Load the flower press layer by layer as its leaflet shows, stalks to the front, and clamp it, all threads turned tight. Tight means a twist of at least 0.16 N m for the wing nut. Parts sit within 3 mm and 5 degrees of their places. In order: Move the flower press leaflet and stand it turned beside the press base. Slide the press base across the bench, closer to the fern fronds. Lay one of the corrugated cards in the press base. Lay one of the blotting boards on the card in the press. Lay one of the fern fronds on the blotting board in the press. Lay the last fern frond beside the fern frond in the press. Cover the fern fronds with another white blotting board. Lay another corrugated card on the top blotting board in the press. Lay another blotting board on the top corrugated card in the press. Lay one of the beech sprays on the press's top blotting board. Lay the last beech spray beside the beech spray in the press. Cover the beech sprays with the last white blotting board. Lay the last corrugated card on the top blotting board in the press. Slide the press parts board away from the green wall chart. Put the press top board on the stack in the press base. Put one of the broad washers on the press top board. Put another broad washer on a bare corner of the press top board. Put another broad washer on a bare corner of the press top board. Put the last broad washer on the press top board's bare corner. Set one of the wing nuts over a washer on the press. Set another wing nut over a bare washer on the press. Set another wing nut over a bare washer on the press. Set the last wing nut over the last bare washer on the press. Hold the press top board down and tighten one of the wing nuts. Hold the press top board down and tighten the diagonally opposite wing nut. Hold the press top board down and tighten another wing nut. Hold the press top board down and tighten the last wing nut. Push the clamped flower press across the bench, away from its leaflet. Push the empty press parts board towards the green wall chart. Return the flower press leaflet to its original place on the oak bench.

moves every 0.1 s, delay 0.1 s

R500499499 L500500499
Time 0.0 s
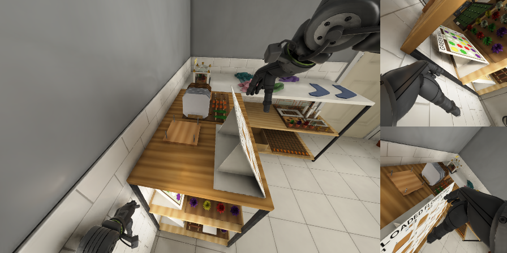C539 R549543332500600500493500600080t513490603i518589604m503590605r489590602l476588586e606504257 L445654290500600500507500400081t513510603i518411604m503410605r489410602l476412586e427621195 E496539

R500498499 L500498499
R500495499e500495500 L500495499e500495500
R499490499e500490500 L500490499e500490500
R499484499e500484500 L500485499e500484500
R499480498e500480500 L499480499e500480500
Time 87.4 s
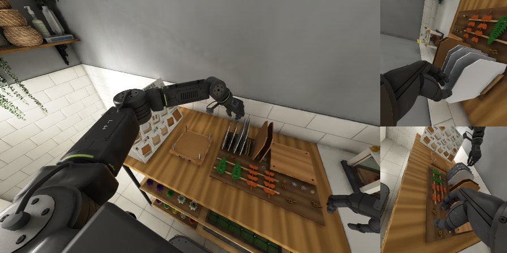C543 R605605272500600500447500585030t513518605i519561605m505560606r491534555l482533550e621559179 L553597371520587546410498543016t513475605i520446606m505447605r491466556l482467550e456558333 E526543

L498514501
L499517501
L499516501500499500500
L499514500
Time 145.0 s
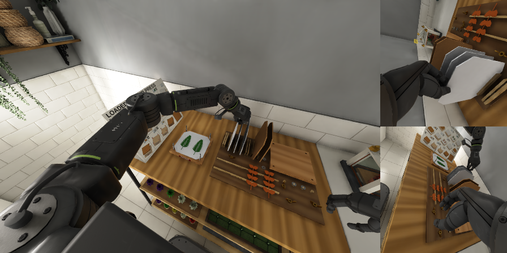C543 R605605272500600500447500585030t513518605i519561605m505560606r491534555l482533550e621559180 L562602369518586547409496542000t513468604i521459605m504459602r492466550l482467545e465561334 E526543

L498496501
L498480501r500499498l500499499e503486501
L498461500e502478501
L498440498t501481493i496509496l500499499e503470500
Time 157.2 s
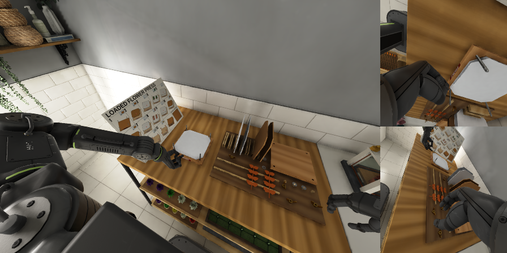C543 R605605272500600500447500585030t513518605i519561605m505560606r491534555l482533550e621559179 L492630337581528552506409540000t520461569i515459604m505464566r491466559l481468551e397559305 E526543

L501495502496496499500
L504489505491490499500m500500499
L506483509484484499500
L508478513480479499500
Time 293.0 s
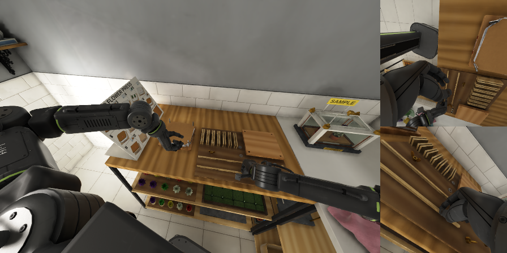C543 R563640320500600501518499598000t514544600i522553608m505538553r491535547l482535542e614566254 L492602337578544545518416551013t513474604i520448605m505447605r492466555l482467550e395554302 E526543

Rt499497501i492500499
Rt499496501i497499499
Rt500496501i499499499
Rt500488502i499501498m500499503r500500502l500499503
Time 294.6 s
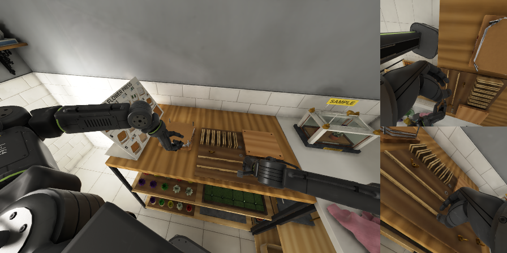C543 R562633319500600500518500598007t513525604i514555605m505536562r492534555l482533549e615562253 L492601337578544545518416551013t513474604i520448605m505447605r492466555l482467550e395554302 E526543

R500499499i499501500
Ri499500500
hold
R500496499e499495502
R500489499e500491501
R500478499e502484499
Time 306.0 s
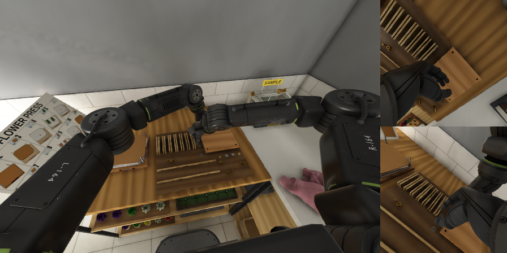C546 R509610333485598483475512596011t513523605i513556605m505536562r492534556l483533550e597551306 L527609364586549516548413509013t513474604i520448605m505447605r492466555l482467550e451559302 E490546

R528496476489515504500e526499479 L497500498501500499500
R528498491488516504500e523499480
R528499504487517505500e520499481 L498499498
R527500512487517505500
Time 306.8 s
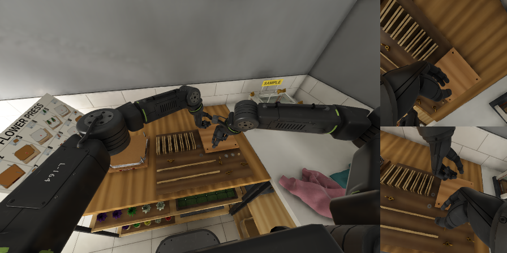C546 R529609332464587466511540591011t513523605i513556605m505536562r492534556l483533550e611552293 L526609364586548517547412509013t513474604i520448605m505447605r492466555l482467550e450560302 E490546

R528501514488518505500
R528501514488518505500
R527500514488518505500
R527500515488518505500
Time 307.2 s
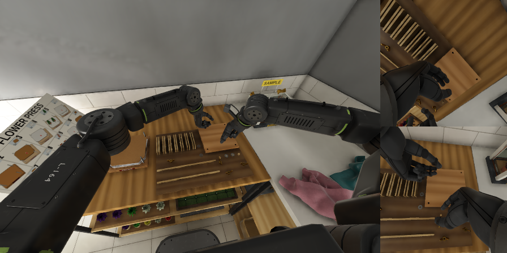C546 R539610337450578463527554579011t513523605i513556605m505536562r492534556l483533550e615553288 L526609364586548517547412509013t513474604i520448605m505447605r492466555l482467550e450560302 E490546

R527501515487518504500
R528501514487518504500
R527501514488518505500
R527500514488518505500
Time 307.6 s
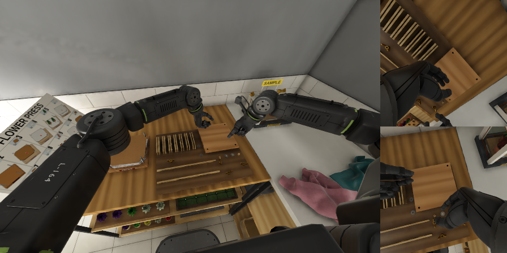C546 R548610343437569464539568562011t513523605i513556605m505536562r492534556l483533550e616554286 L526609364586548517547412509013t513474604i520448605m505447605r492466555l482467550e450560302 E490546

R524500516488518505500
R518501519488518504500
R510501524488518504500
R500501531488518504500e481499525 Le502501500
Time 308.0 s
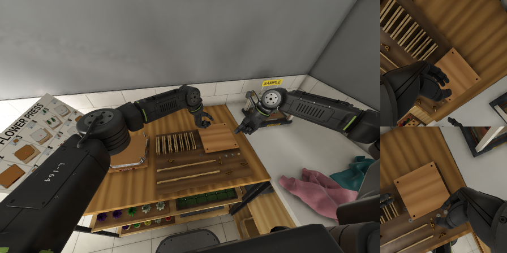C546 R556610350426559470546579540011t513523605i513556605m505536562r492534556l483533550e615555288 L526609364586548517547412509013t513474604i520448605m505447605r492466555l482467550e449560302 E490546

R492500535488518505500
R487500536489517505500
R487499532490515504500 L499499498
R490499524493512503500
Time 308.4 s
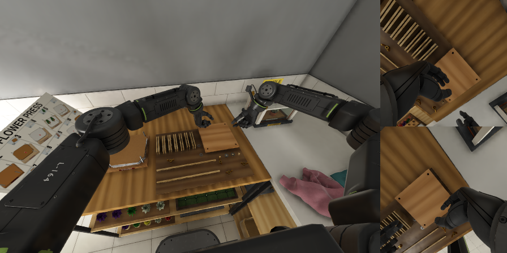C546 R554609363416550478547586517011t513523605i513556605m505536562r492534556l483533550e606554299 L526608364586548517547412509013t513474604i520448605m505447605r492466555l482467550e449559302 E490546

R493499514496508501500
R496499506
hold
hold
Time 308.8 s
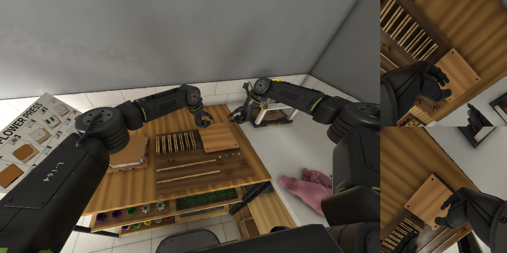C546 R552609368414548483547588508011t513523605i513556605m505536562r492534556l483533550e602555302 L526608364586548517547412509013t513474604i520448605m505447605r492466555l482467550e449559302 E490546

R499500499500500500500
hold
hold
hold
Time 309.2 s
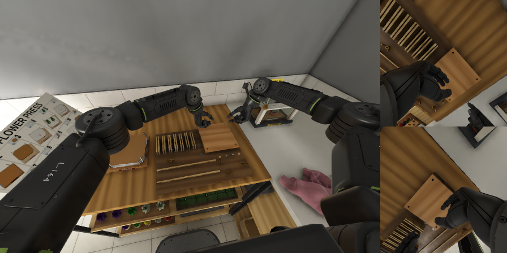C546 R551610369414548483547588508011t513523605i513556605m505536562r492534556l483533550e602555302 L526608364586548517547412509013t513474604i520448605m505447605r492466555l482467550e449559302 E490546

hold
hold
R498498498
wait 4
Lt510496500i501492501m500497501r500501501
Lt530483494i503467499m500481504r499501513l500501503
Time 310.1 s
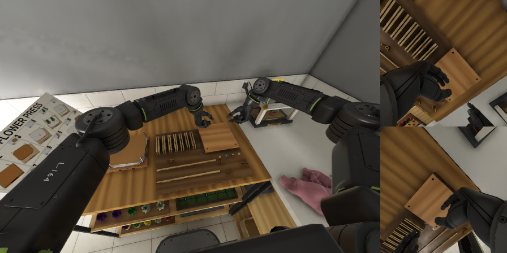C546 R551609369414548483547588508011t513523605i513556605m505536562r492534556l483533550e602555302 L526608364586548517547412509014t515473604i520447606m505447606r492466555l482467550e449559302 E490546

Lt540468482i503445487m500455501r497484537l498495522
Lt532457469i501445478m499435485r494442542l490468537
Lt507454463i499465479m498444476r494415515l481440524
Lt492467473i499484486r496432493l483439502
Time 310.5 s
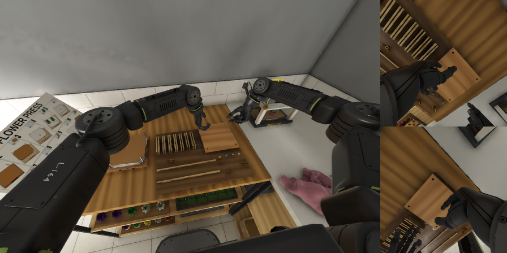C546 R551609369414548483547588508011t513523605i513556605m505536562r492534556l483533550e602555302 L526608364586548517547412509033t558431577i523386589m505383597r486416602l470441588e449559302 E490546

Lt491483486i500493493l495461488
Lr500491493l500486491
Lt498498499r500494495l502493494
Rt510505500i500507501m500500503 Lt498499500i500499499r500496495l501495495
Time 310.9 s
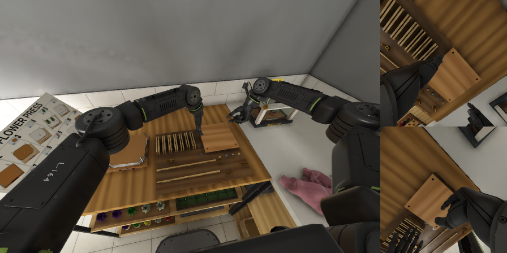C546 R551609369414548483547588508011t513523605i513556605m505536562r492534556l483533550e602555302 L526608364586548517547412509025t548413563i522379581m504372586r485381585l465400575e449559302 E490546

Rt531518494i501530498m499507524r500500513l500500502 Li500499498
Rt541534482i504550488m497541542r498516537l497504521 Lr500499498
Rt533546469i506550480m497579528r494558542l490528536
Rt506549463i508535479m499580502r494584515l486566522 Li500499499
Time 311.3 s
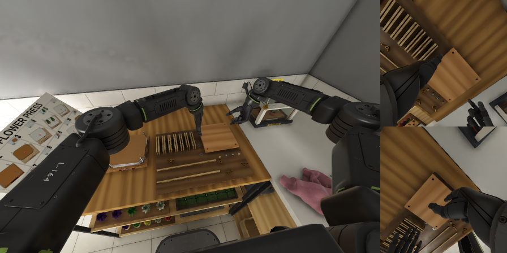C546 R551609369414548483547588508022t556553590i516602597m503573606r489549593l481536572e602555302 L526608364586548517547412509024t547413563i522380582m504372586r485379582l466397572e449559302 E490546

Ri506516487m500552484l486566501
Rt490517487i504508493
Rt493506496i502504496m501507494l497513489 Li500499498
R499500498t496502499m501505495r500506494l499504496 L499500498
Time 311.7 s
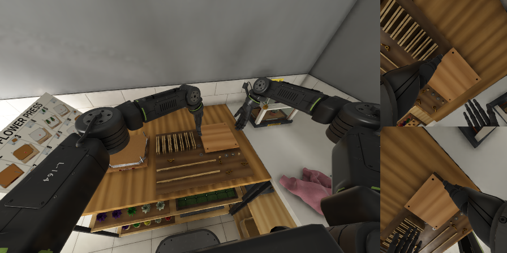C546 R551609369414548483547588508024t549586563i522620582m503625590r485617587l467602573e602555302 L526608364586548517547412509025t547413563i522379581m504372586r485379582l466397572e449559302 E490546

R498507498 L499508498
R498516498 L499517499500500501500i500499499
R497525499501500499500m500501499l500501499 L500527499i500499499
R497530499 L500532499
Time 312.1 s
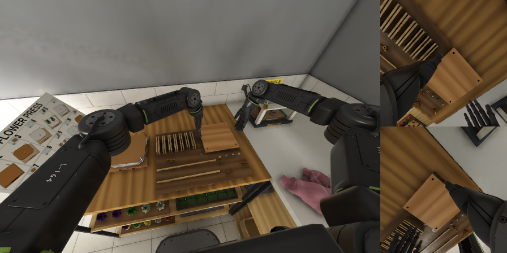C546 R551614369414548483547588508025t546587563i523621581m504629586r485621582l467604572e602557302 L526614364586548517548412509025t547413563i522380582m504372586r485379582l466397572e451562302 E490546

R495527498 L502529499499499501500i500498498
R494520498 L503522499
R492511497501500499500e495501503 L506513499
R490504497l500500499 L507506500
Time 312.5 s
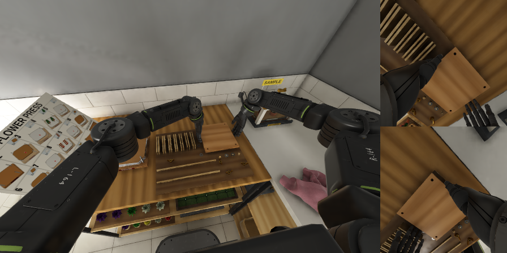C546 R549623368414548483548587509025t546587563i523621581m504629585r485622582l467604571e600560303 L527623364585549517548413510025t547413563i522379581m504372586r485379582l466397572e455567300 E490546

R490500496 L508501500
R491499497 L507499500
Rl500501499 L505499499i500501500r500501501
R495499498i500498503 Lr500501502
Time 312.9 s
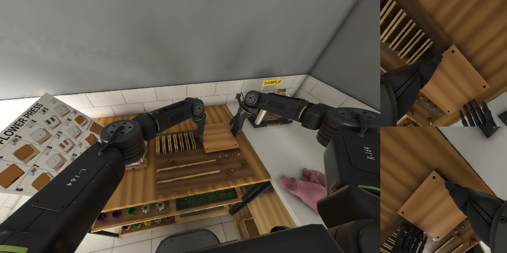C546 R547624368415550484549587510027t546587563i523623578m504630584r485624579l467603572e600560304 L530624365585550517549413510027t547413563i522377579m504370584r485376579l466397572e459568300 E490546

Rm499498502r500497503l500501499 Li501502502r500501502
Rm499497503r500497504l499501499 Li501502502r500502503
Rr500496505 Li501502502m500502502
Li501503502
R497497498r500495505 L502497498i501503502m500502503
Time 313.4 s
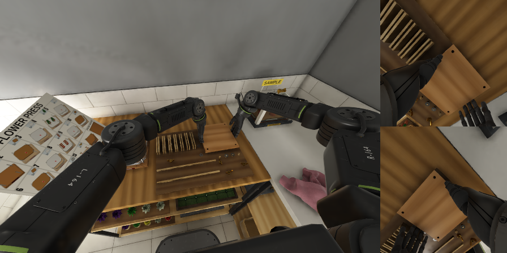C546 R547624368415550484549586510027t546587563i523623579m504630584r485624579l466604571e599560304 L530624365585551517550414510026t547413563i522378579m504371584r485376580l466397572e459568300 E490546

R496494498i499497504m500497504r500495506 L502493498i501503502
R496486498i499496504 L502485498i501503502
R496476498i500496504m500497504r500495506 L502476497i501503501r500503503
R495467497m500496505 L501467497i501503502m500503503r500503504
